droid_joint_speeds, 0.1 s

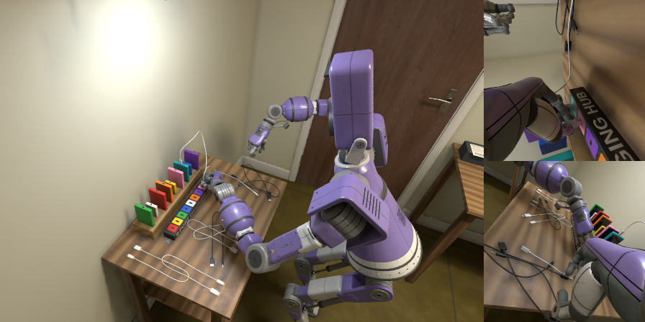R joints 91 73 -73 101 111 -56 -54, 468 -267 120, 1 3 -100, 34 94 3, 16, tips 17 25 107, 17 68 108, 7 44 74, -10 40 66. L joints 61 15 -44 86 38 -35 -76, 630 -35 63, 85 -5 -52, 6 100 0, 1, tips 16 -39 124, 24 -55 125, 7 -55 125, -10 -43 56. Torso joints 401. Base. Camera 181 803 1049, 24 -71 -66, -92 -38 8

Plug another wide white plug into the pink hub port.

[0.00, 0.00, 0.00, 0.00, 0.00, 0.00, 0.00, 0.83, 0.000, 0.000, 0.000, 0.000, 0.000, 0.000, 0.000, 0.000, 0.000, 0.000, 0.000, 0.000, 0.00, 0.00, 0.00, 0.00, 0.00, 0.00, 0.00, 1.00, 0.000, 0.000, 0.000, 0.000, 0.000, 0.000, 0.000, 0.000, 0.000, 0.000, 0.000, 0.000, 0.000, 0.000, 0.000, 0.00]
